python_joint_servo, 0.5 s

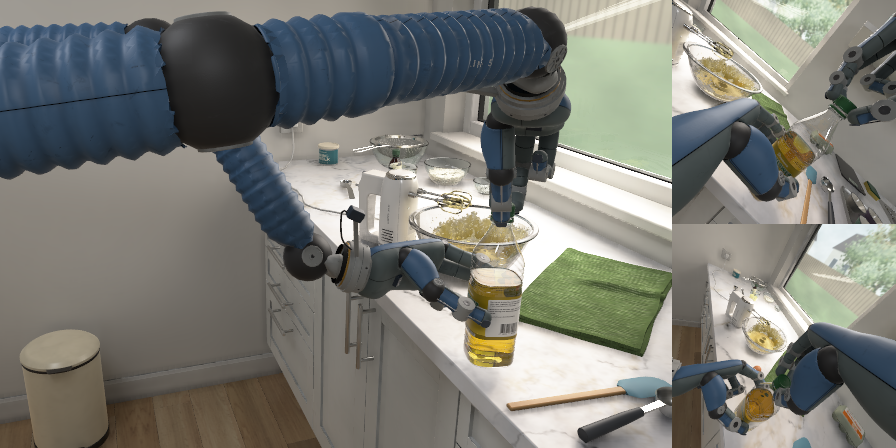R joints 100 16 80 39 -56 -53 -34, 963 -106 280, 9 10 -99, 66 74 14, 26, tips 27 49 198, 42 101 200, 11 100 199, -19 65 102. L joints 100 -11 20 68 9 44 54, 961 -95 105, 59 -73 -34, -78 -62 0, 78, tips 26 -23 198, 42 -126 200, 11 -128 200, -19 -69 90. Torso joints 369. Camera 378 -911 580, 33 88 -33, 94 -35 2
right.servo_j([1.737, 0.280, 1.396, 0.675, -0.972, -0.918, -0.593])
right.gripper.move(0.026)
right.move_thumb(0.027, 0.049, 0.198)
right.move_index(0.042, 0.101, 0.200)
right.move_middle(0.011, 0.100, 0.199)
right.move_ring(-0.019, 0.065, 0.102)
left.servo_j([1.744, -0.195, 0.356, 1.189, 0.159, 0.776, 0.939])
left.gripper.move(0.078)
left.move_thumb(0.026, -0.023, 0.198)
left.move_index(0.042, -0.126, 0.200)
left.move_middle(0.011, -0.128, 0.200)
left.move_ring(-0.019, -0.069, 0.090)
torso.move(0.369)

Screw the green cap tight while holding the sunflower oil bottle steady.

right.servo_j([1.889, 0.323, 1.100, 0.965, -1.151, -0.667, 0.041])
right.gripper.move(0.011)
right.move_thumb(0.028, 0.070, 0.192)
right.move_index(0.040, 0.089, 0.196)
right.move_middle(0.010, 0.091, 0.195)
right.move_ring(-0.019, 0.066, 0.093)
left.servo_j([1.742, -0.194, 0.358, 1.187, 0.157, 0.774, 0.942])
left.gripper.move(0.064)
left.move_thumb(0.026, -0.042, 0.196)
left.move_index(0.041, -0.116, 0.198)
left.move_middle(0.011, -0.120, 0.197)
